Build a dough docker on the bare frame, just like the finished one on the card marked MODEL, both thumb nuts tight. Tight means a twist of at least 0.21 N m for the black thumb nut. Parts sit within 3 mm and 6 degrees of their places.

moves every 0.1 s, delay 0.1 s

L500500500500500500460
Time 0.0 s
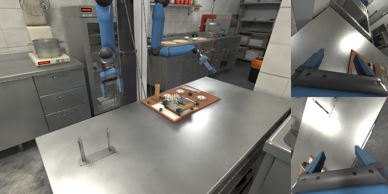C527 R456599451521580444411539522094e430569561 L623598550543556430440459431094e518570602

R496498502500501502500 L497497499501501499460
R491494505501502506500 L494493497504504498460
R485490508502503511500 L490488496507507496500
R479487511503503515500 L486483494509509494500
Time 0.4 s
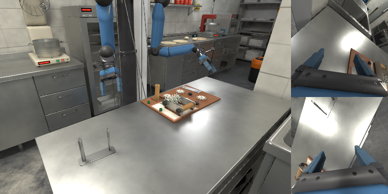C527 R454598452517581444409535524094e430569561 L622596550542557430438462431094e518569602

R477486513504504516500 L483481493510510493463
R476486513504505516500 L482481492510511494500
R479487511504504514500 L483481492509511494500
R483489508503503511500 L484481492509512494500
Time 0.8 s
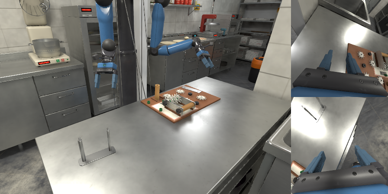C527 R443591457491585448405509531094e429569561 L614587546537565434424480438044e517569603

R489493505502502508500 L483481493509512494500
L483481493509512494500
L485484493508511495500
L489487494506509497500
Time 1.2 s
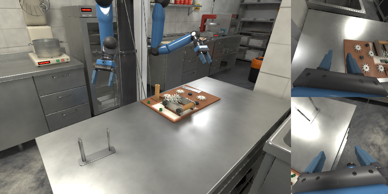C527 R439589459482585450406500533094e429569560 L606579543532571437413496451044e518569603

L494492497503505498500
L498497499
hold
hold
hold
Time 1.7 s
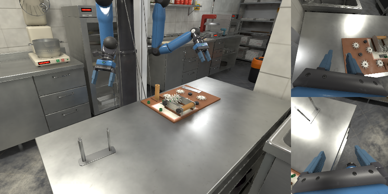C527 R439589459482585450406500533094e429569560 L604576541530573438410500457044e520570603

B500496501
B501490503
B502483505
B503476507
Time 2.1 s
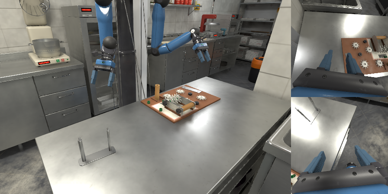C527 R438588458482585450406500533094e428569558 L603576541530573438410500456044e518570602

B504470508
B505464510
B506459512
B506454513
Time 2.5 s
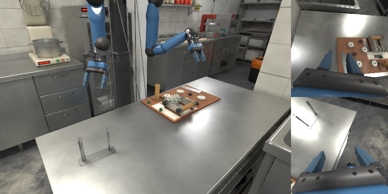C527 R430589448484585449405500530094e418569550 L592576536532573439411500454044e508570596

B507450514
R499500500 B507446515
L498499499 B508443516
B508440517
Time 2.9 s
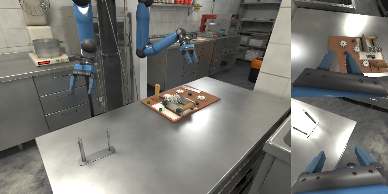C527 R418589432486585449403500526094e403569534 L576576527534573440413500450044e490570584

B509439518
B509438518
B509437518
B508437518
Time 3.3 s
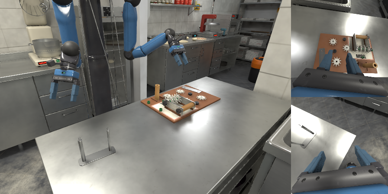C527 R405589412489585448402500520094e384569513 L557576516538573443416500445044e469570568

B508438517
B508440517
B508442517
B507446515
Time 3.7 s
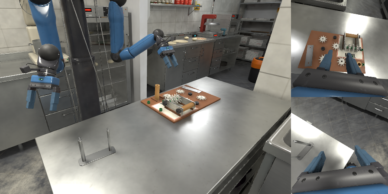C527 R393589392492585448401500515094e366569492 L539576504541573445419500441044e448570551

B507450514
B506454513
B506459512
B505464510
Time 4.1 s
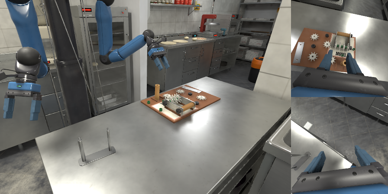C527 R384589375494585447401500511094e353569473 L526576493543573447422500437044e431570536

B504470509
B503476507
B502483505
B501489503
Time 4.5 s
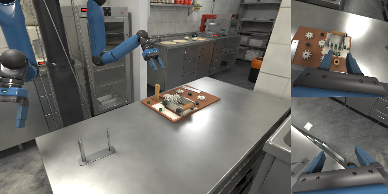C527 R379589366496585447400500508094e345569461 L518576487545573448424500435044e422570526

hold
hold
hold
hold
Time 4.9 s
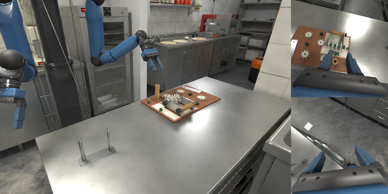C527 R379589365496585447400500508094e344569459 L517576486545573448424500435044e420570524

hold
hold
hold
R500505500e500505500 L500505500e500505500
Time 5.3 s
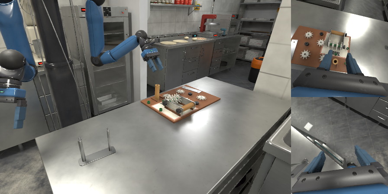C527 R379589365496585447400500508094e344569459 L517576486545573448424500435044e420570524

R500512501e500513500 L500513501e500513500
R500519501e500519500 L500520501e499519500
R500524500e499520501 L500524500e498520500
R500524499e499520501 L500524499e498520500
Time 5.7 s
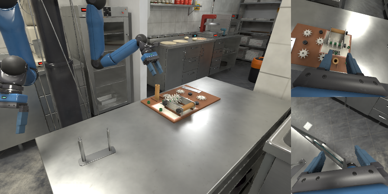C527 R379596365496585447400500508094e343574459 L517583487545573448424500435044e420575524

R500521500e500520500 L500521499e500520500
R500519500e500520500 L500519500e500520500
R500515500e501520499 L500515501e502520500
R500508500e501515498 L500507501e503514500
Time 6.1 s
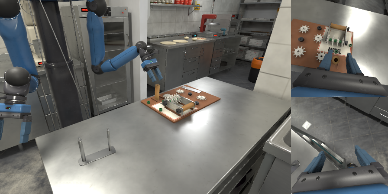C527 R379605365496585447400500508094e343583460 L517593486545573448424500435044e419584525

hold
hold
hold
hold
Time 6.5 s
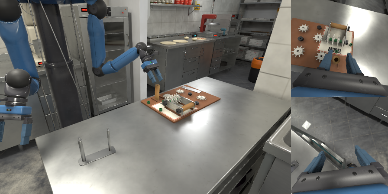C527 R379606365496585447400500508094e344587459 L517593486545573448424500435044e420587524

L501508501
L503516503
L503519503
L501520501
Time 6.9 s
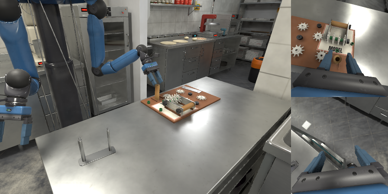C527 R379606365496585447400500508094e344587459 L518597487545573448424500435044e419587524

L500519500
L500515500
L500508500
hold
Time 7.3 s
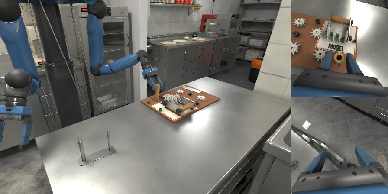C527 R379606365496585447400500508094e344587459 L518605487545573448424500435044e416587525

hold
hold
L500500501500500500478
hold
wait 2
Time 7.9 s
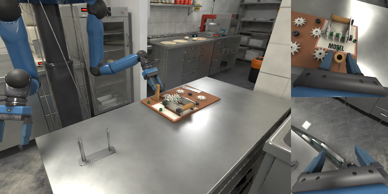C527 R379606365496585447400500508094e344587459 L518606487545573448424500435036e416587525

hold
hold
L500496500500500500494
L500488501
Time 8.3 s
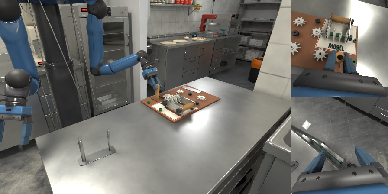C527 R379606365496585447400500508094e344587459 L518606487544573448424500435026e416587525

L497477497501501500500
L492465489501503500500
L485462479501506501500
L478468469501508501500
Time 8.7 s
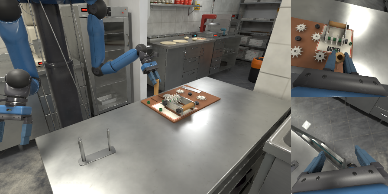C527 R379606365496585447400500508094e344587459 L516594484543573447422501438026e419587525

L474477462501509501500
L471483458501510501500
L469486457501511501500
L469489456501510501500
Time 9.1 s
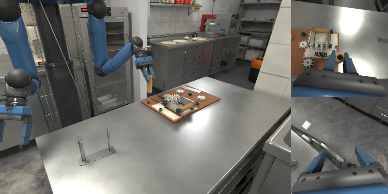C527 R379606365496585447400500508094e344587459 L504584467535575444414501449026e424587525

L469491456500510501500
L469493456500511501500
L469495456500511501500
L469495455500510501500
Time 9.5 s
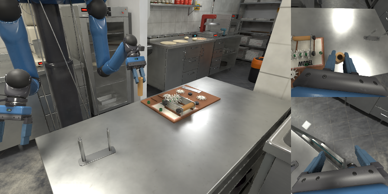C527 R379606365496585447400500508094e344587459 L491580447525576440407501463026e429587522

L469496455500510501500
L468497455500510501500
L468497456499510500500
L468497456499511500500
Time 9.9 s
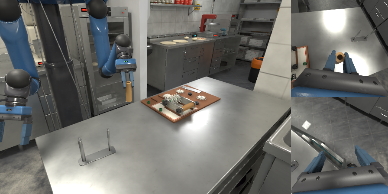C527 R379606365496585447400500508094e344587459 L478579427515577437403500477026e434587514

L469498456499511501500
L469498455499510501500
L468499455499510500500
L468499456498510500500
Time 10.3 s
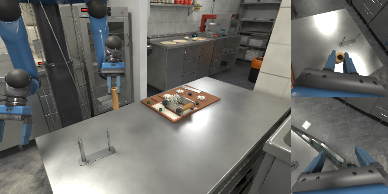C527 R379606365496585447400500508094e344587459 L466578410506576435400500490026e437585503

L469499456498510500500
L469499456498510500500
L469500456498510500500
L470500458498510500500
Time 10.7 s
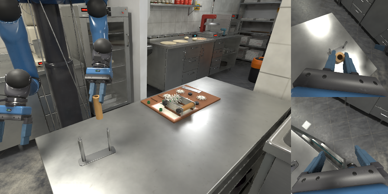C527 R379606365496585447400500508094e344587459 L451578388496575434400500507026e437581491

L475500465498508501500
L483500475498505501500
R500499501 L490500486499503500500
L496500495
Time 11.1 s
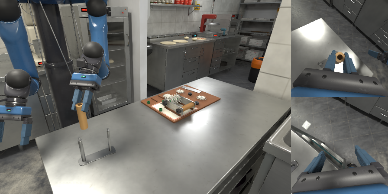C527 R379606364496585447400500508094e344587459 L442578374488573433401500517026e436576481

hold
hold
hold
L500500490
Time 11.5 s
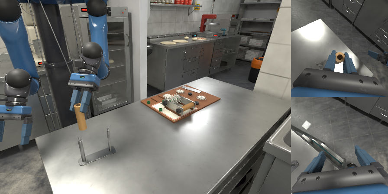C527 R379606365496585447400500508094e344587459 L441578373488573433402500518026e435576480

L500501481499500500500
L500501480
L500502483
L499501488
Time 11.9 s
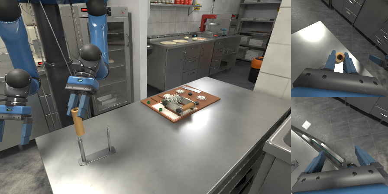C527 R379606365496585447400500508094e344587459 L441579366488573432402500518026e436573476

L500502493
L500505497
L500509499
L500511500
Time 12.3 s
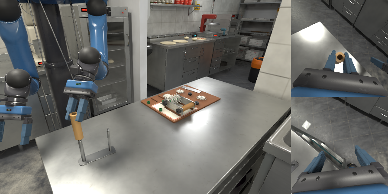C527 R379606365496585447400500508094e344587459 L441581363488573432402500518026e436572474

L500513501
L500521501
L500530500
L500532500
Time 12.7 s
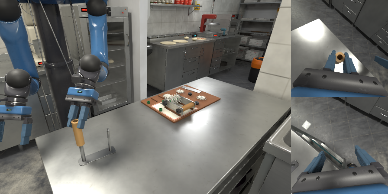C527 R379606365496585447400500508094e344587459 L441589363488573432402500518026e435574476

L500533501
L500533501
L500531500
L500521500
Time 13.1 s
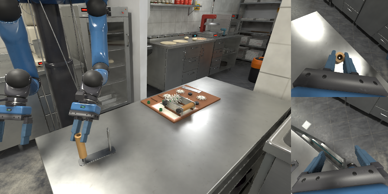C527 R379606365496585447400500508094e344587459 L441604363488573432402500518026e435576480

R500500500 L500509501
L500502501
hold
hold
L500501500500500500518
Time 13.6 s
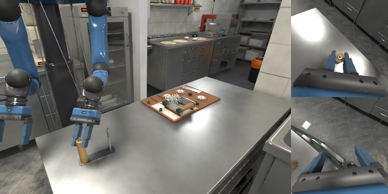C527 R379606365496585447400500508094e344587459 L441608363488572432402500518026e435576481

hold
hold
hold
hold
hold
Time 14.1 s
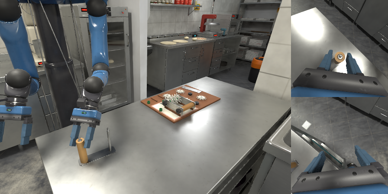C527 R379606365496585447400500508094e344587459 L441608363488572432402500518044e435576481

hold
hold
L500499500
hold
L501499500
hold
L500499500
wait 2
L501493505500500500508
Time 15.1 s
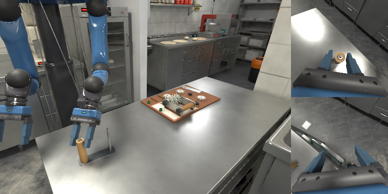C527 R379606365496585447400500508094e344587459 L441608363488572432402500518044e435576481

L503485512
L508477523501498500500
L513473532502495500500
L520475538503492501500
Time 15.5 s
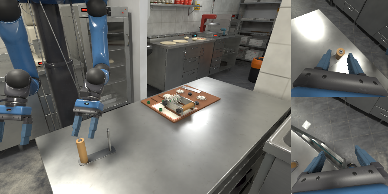C527 R379606365496585447400500508094e344587459 L444600370490573432401500515052e435578484

L526480542503490501500
L529487543503489500500
L532492543504488500500
L534496543504488500500
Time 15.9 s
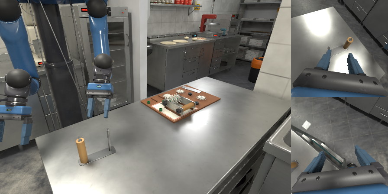C527 R379606365496585447400500508094e344587459 L455592389499576435400499500052e435582495

L535498543503488500500
L535500543502488500500
L535502543502488500500
L536503543502488499500
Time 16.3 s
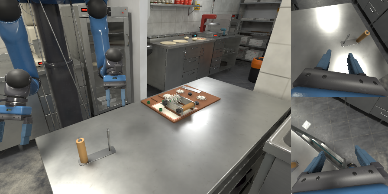C527 R379606365496585447400500508094e344587459 L468591406509578438401499484052e435585506

L536504542502488499500
L537505542502488499500
L537506542502488499500
L536506542501488499500
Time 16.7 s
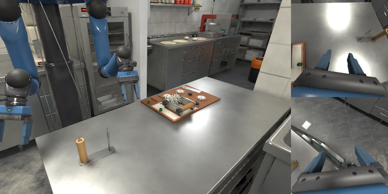C527 R379606365496585447400500508094e344587459 L485593428522579443407500465052e433587516

L536506542501488499500
L537507542501488499500
L537507541500488499500
L537508541500487498500
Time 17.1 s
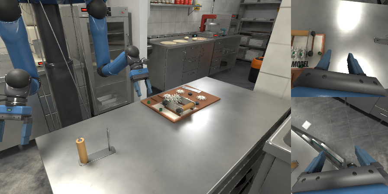C527 R379606365496585447400500508094e344587459 L501596446532579448414501449052e429587522

L537508541500487498500
L538508541500488498500
L538509541499488498500
L538509542499488498500
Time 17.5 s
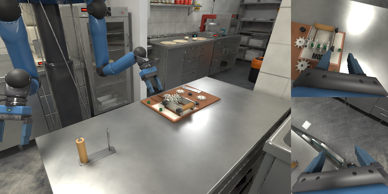C527 R379606365496585447400500508094e344587459 L517599465543578455425503434052e427587524

L537509542499488498500
L537509541499487497500
L537510541499487497500
L537510541498488497500
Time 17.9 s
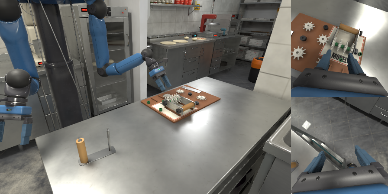C527 R379606365496585447400500508094e344587459 L532603483553576462439503421052e428587523

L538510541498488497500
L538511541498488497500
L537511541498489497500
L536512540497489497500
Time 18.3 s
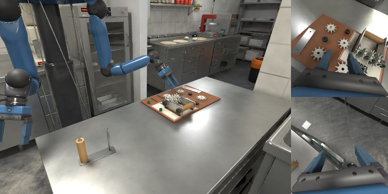C527 R379606365496585447400500508094e344587459 L548608502562572469453502412052e434587523

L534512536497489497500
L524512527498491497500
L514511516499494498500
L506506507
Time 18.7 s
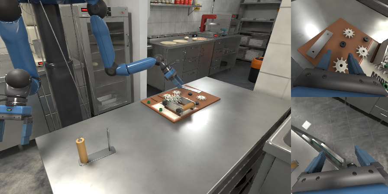C527 R379606365496585447400500508094e344587459 L560613515568569475466500406052e441586525

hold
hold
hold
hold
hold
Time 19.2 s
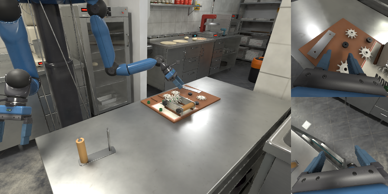C527 R379606365496585447400500508094e344587459 L561614516569568476467500406052e442586525

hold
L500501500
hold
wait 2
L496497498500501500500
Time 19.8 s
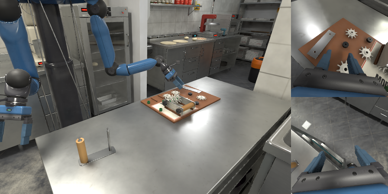C527 R379606365496585447400500508094e344587459 L561614516569568476467500406052e442586525

L490495495
L482494491501502501500
L477495488501504501500
L483501491
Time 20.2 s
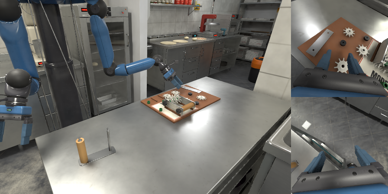C527 R379606365496585447400500508094e344587459 L557613514568569475465500406052e438587524

L492507496500502501500
L498506499
hold
hold
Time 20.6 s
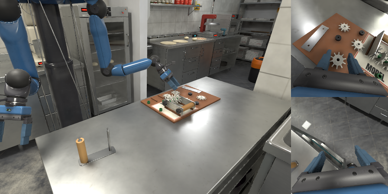C527 R379606365496585447400500508094e344587459 L552614511567570473462500407052e434587524

L500500500
L500501500
L500506500
L500513500
